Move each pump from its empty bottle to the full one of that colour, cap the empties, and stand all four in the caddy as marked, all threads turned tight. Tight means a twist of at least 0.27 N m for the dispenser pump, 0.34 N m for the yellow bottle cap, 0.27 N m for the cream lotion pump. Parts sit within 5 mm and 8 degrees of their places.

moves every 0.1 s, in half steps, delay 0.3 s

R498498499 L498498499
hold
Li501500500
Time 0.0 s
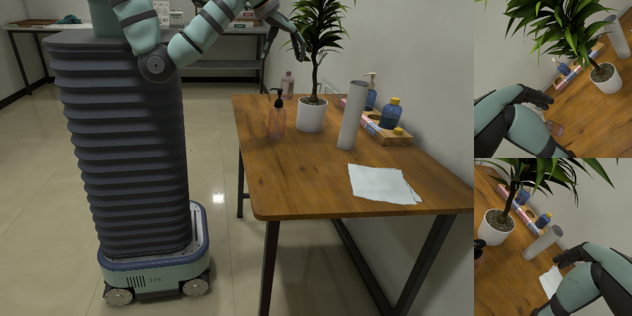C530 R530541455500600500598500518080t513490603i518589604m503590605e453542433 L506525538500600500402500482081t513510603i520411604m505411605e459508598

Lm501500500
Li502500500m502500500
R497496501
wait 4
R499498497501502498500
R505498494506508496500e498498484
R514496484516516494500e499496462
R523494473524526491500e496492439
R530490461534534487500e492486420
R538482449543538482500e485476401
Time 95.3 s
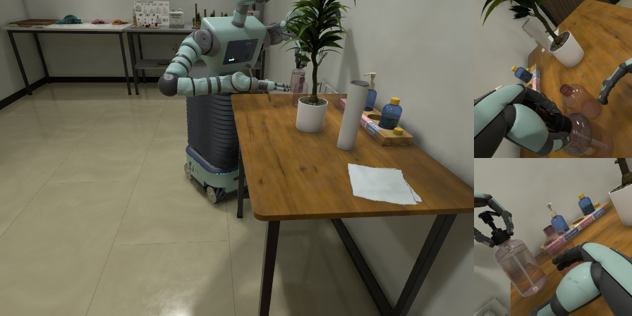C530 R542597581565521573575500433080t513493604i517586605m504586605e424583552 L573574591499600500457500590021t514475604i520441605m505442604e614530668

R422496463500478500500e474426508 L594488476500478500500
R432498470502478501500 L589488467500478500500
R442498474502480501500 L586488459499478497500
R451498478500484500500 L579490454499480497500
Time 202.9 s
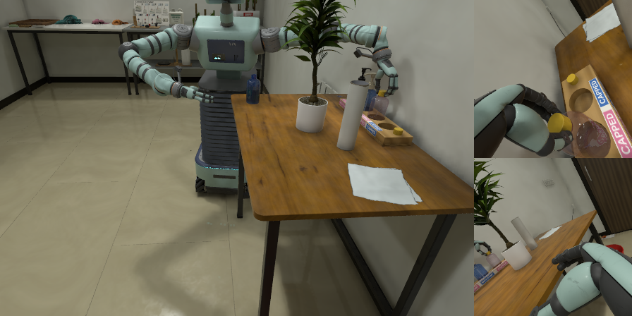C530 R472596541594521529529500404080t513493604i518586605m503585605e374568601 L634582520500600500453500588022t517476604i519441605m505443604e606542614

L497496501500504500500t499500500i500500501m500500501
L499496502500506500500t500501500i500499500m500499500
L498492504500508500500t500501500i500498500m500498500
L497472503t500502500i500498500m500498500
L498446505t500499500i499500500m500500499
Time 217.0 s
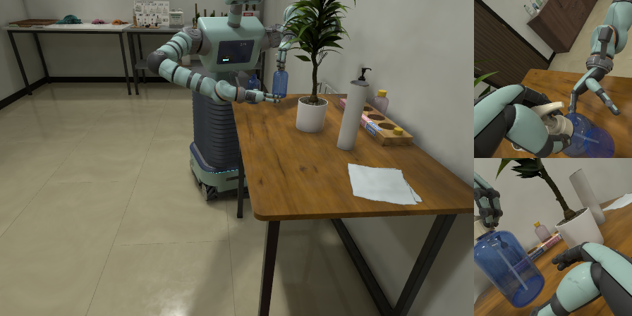C530 R534596546570521568570500428080t513493604i518586605m503585605e420568555 L544568553500600500530500596021t513478604i520445605m505445605e603539627

B500500501
B500500502
B500500504
B500499506
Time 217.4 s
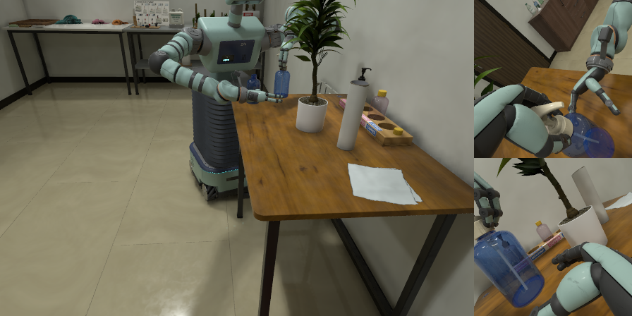C530 R535596546570521569570500429080t513493604i518586605m503585605e421568554 L545568554500600500529500596021t513478604i520445605m505445605e604539628

B500499509
B501499511
B501498512
B501498513
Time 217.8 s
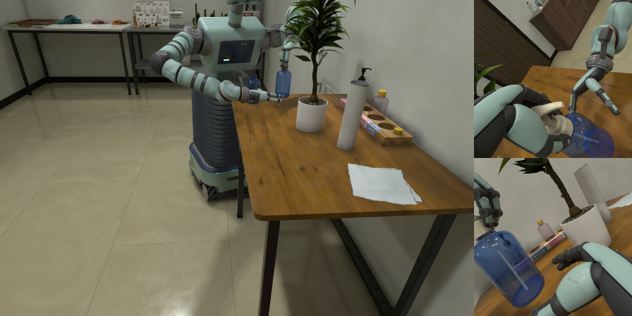C530 R538596547568521570572500430080t513493604i518586605m503585605e423568553 L548568555500600500527500596021t513478604i520445605m505445605e605539630

B501499515
B501498516
B501498516
B501498516
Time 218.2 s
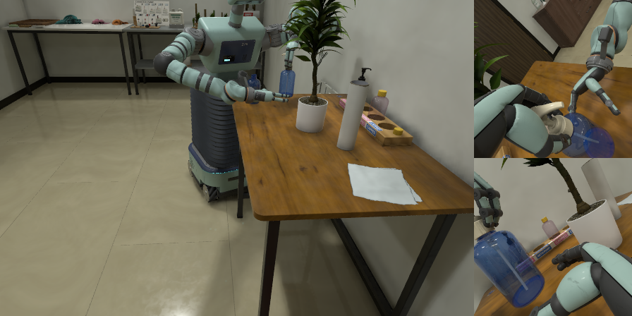C530 R543596549565521573574500433080t513493604i518586605m503585605e429568550 L552568557500600500523500597021t513478604i520445605m505445605e606539635

B501498516
B501498516
B501498516
B501499515
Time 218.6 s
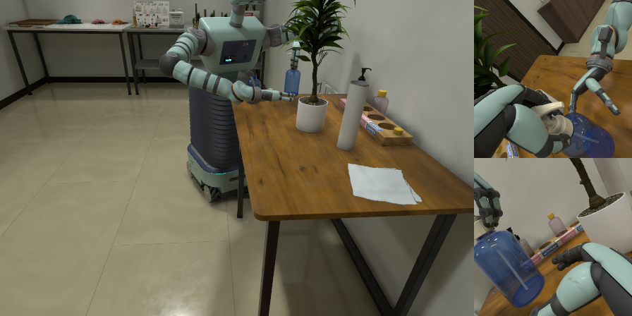C530 R549596552562521576578500437080t513493604i518586605m503585605e435568547 L558568560500600500518500598021t513478604i520445605m505445605e608539640

B501499513
B501499511
B501499510
B500499508
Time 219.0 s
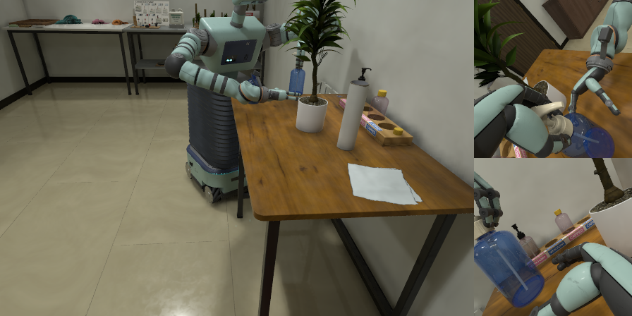C530 R555596554558521579581500441080t513493604i518586605m503585605e441568544 L563568564500600500514500599021t513478604i520445605m505445605e610539646

B500499506
hold
B500500502
B500500504
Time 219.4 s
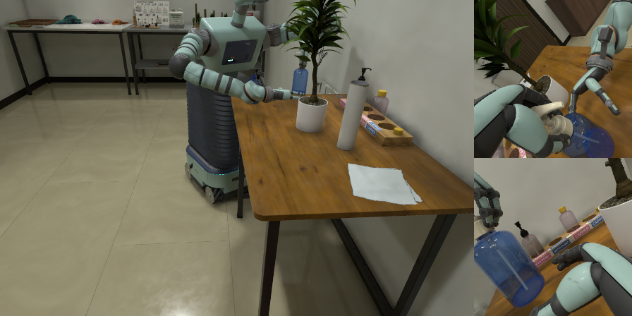C530 R558596556556521580582500443080t513493604i518586605m503585605e444568543 L566568565500600500511500599021t513478604i520445605m505445605e610539649

B501499508
B501498511
B501498512
B501499510
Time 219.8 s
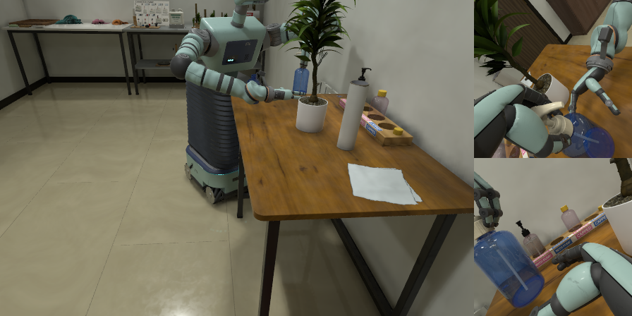C530 R559596557555521581583500444080t513493604i518586605m503585605e446568542 L568568567500600500509500600021t513478604i520445605m505445605e611539650

B500500506
hold
hold
hold
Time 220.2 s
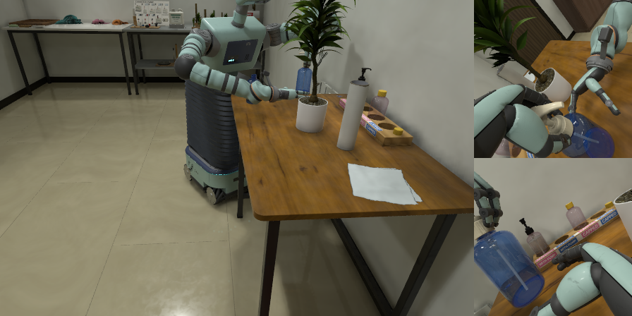C530 R563596559552521583584500446080t513493604i518586605m503585605e450568541 L571568568500600500507500600021t513478604i520445605m505445605e611539654

hold
hold
hold
R494496495500502500500 L496516500
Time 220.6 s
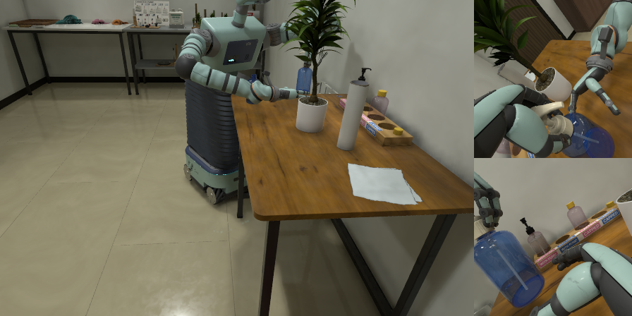C530 R563596559552521583584500446080t513493604i518586605m503585605e450568541 L571568569500600500507500600021t513478604i520445605m505445605e611539654

R490494489500504500500 L492536499
R494496493500504500500 L492542499
R498496499 L493540501
L497534503
L499528502
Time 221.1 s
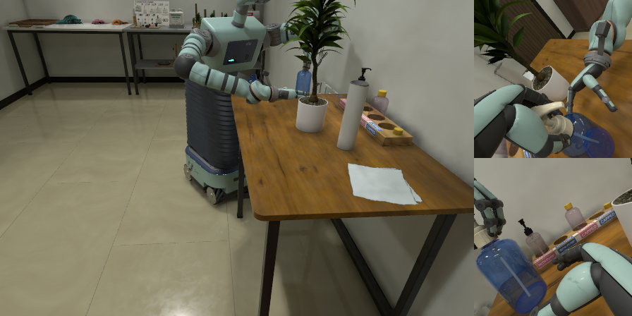C530 R562596557554521582583500445080t513493604i518586605m503585605e448568541 L570574568500600500507500600021t513478604i520445605m505445605e612542653

L499520502
L499512502t503485496i498509497m500507497
L499506502t501495499i499503499m500502499
L498500504500498500500t499500500i500499500m500499500
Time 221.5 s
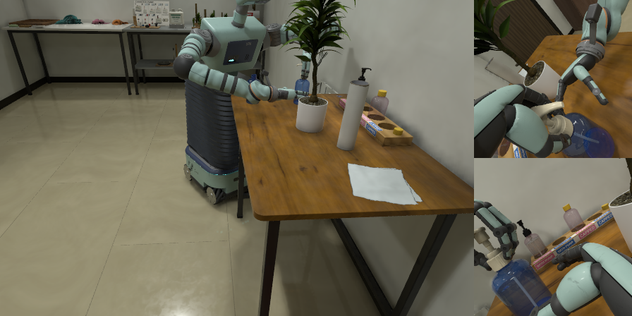C530 R562596557554521581583500444080t513493604i518586605m503585605e448568541 L569582568500600500507500600021t513478604i520445605m505445605e612546653

Lt499501500m500498500
Lt499501500i500498500m500498500
Lt500502500i500498500m500498500
Lt500505500i500494500m500494500
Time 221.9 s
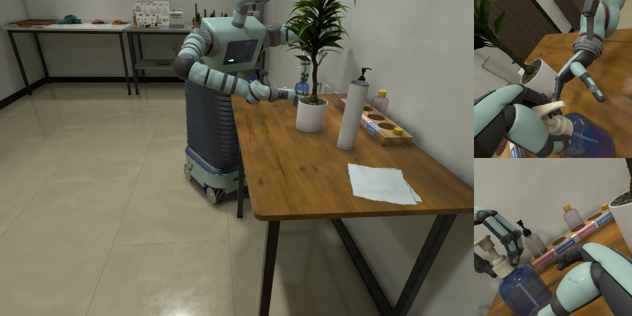C530 R562596557554521581583500444080t513493604i518586605m503585605e448568541 L569583568500600500506500600024t513480604i520443605m505444605e612547653

Lt500508500i500492500m500491500
Lt500506500
hold
hold
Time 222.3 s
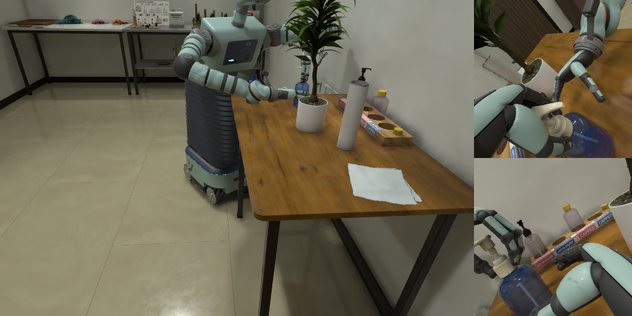C530 R562596557554521581583500444080t513493604i518586605m503585605e448568541 L569583568500600500506500600032t513483604i520439605m505439605e612547653

R511498520
R522498538
R528496545
R529496543
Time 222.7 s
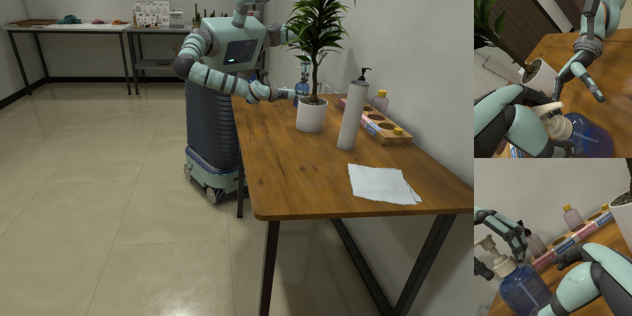C530 R562596558554521581583500444080t513493604i518586605m503585605e449568541 L569583568500600500506500600042t513488604i520434605m505434605e612547653

R524496539
R519496535t500503500i500497500m500497500
R514496528t500506500i500495500m500495500
R511498520i500495500m500495500
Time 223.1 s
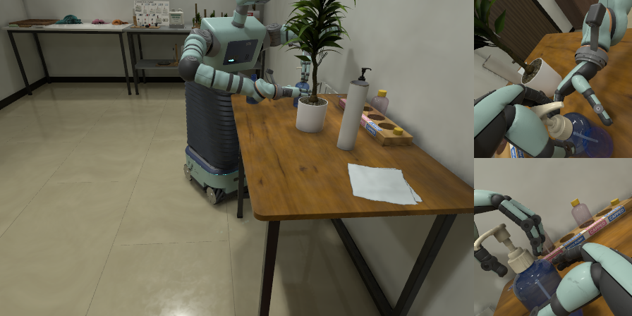C530 R568596567554521581583500445080t513493604i518586605m503585605e454571542 L569583568500600500506500600042t513488604i520434605m505433605e612547653

R506498511t500505500i500495500m500495500
Rt500505500i500495500m500495500
Rt500506500i500495500m500495500
Rt500505500i500495500m500495500
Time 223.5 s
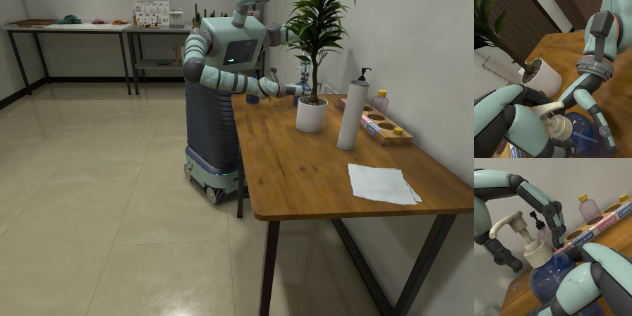C530 R572596572554521581583500444069t513498604i518580605m503581605e457572542 L569583568500600500506500600042t513488604i520434605m505433605e612547653

Rt500505500i500495500m500495500
R499496502t500505500i500495500m500495500 L499498502500504500500t500499500i500501500m500501500
Rt500505500i500495500m500495500 L497496501500522500500
Rt500505500i500495500m500495500 L497494501498540495500
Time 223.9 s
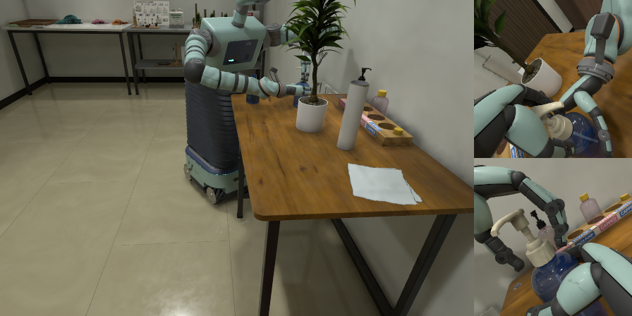C530 R572596572554521581583500444057t513504604i518574605m503574605e457572542 L569583568500600500506500600042t513488604i520434605m505433605e612547653

Rt500499500i500501500m500495500 L494496504488538473500
Rt500499500i500501500m500495500 L490500507477530453500
Rm500495500 L490500509471526443500
Rm500498500 L490502507470526440500
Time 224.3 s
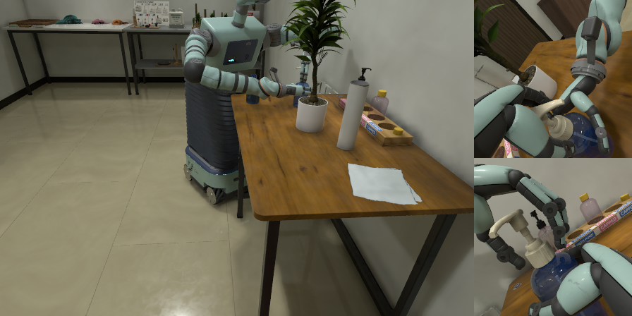C530 R572596572554521581583500444047t513509604i518569605m503568605e457572542 L569583568505600498525501597040t513487604i520434605m505434605e613549653

Rt501521498i500487499m500495499 L492504508471526443500
R499498502t503540489i499475495m500489496 L492504508471526443500t500503500i500497500m500497500
R499500502t505550478i499467489m500482493 L492504508470526440500t500504500i500496500m500496500
R499504502t505545479i499470490m500482493 L495504506472522446500
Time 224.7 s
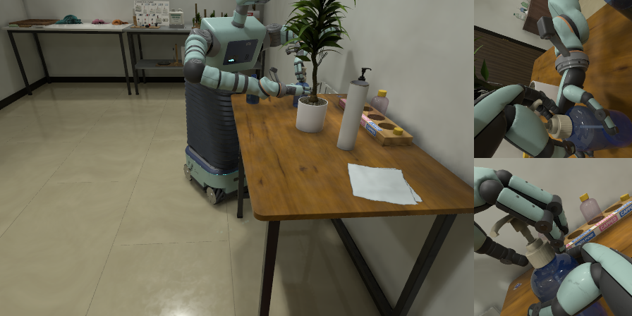C530 R572596572554521581583500444047t513508604i518570605m503565606e457572542 L569584568543586472547506588040t513487604i520435605m505434605e613551654

R499508502t504543481i500473492 L496502505483514469500
R498512499 L499500502494504489500
Rm501483494 L500498500499500497500
L500498500
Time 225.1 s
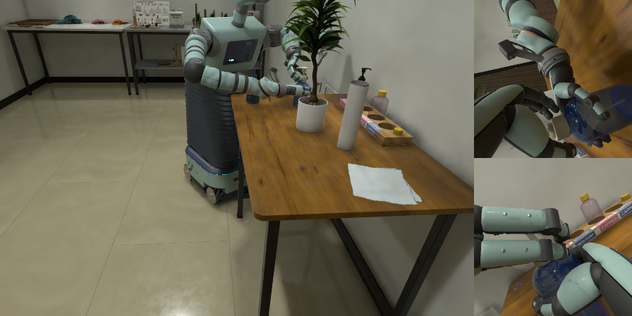C530 R572596572554521581583499445034t514516603i517563603m503563605e457573542 L568584569564555447563501577047t513490604i520431605m505431605e613556654

hold
hold
hold
hold
L503498499
